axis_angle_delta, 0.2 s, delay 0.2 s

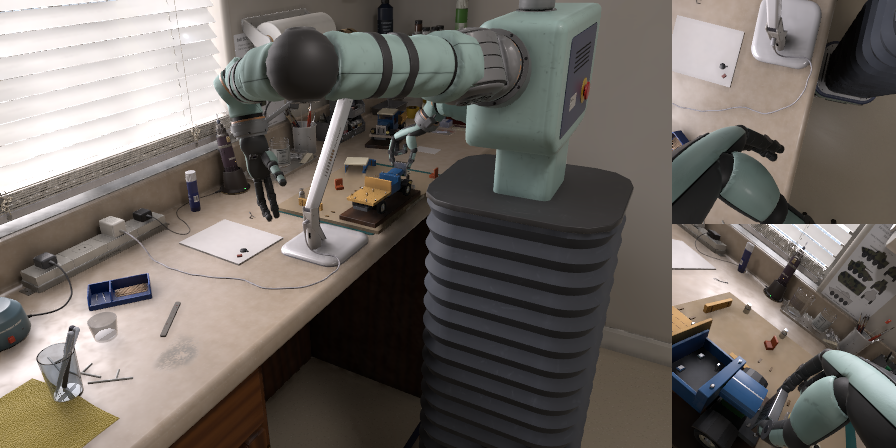R 349 -196 96, 1 19 -98, 100 -4 0, 18, tips 13 19 104, 13 60 105, 5 38 53. L 300 398 231, -71 41 -57, -49 29 82, 81, tips 13 10 103, 18 -89 104, 3 -90 105. Base. Camera -273 1112 612, 49 -76 -43, -85 -52 -4

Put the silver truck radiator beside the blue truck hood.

right position: 0.1 0.4 -0.5; rotation: -0.74 -0.33 -0.58 0.9; gripper: 0.2; thumb: 0.1 1.2 -0.3; index: 0.1 -1.3 -0.3; middle: 0.0 0.0 0.0
left position: 0.0 0.0 0.0
base: 0.0 0.0 0.0
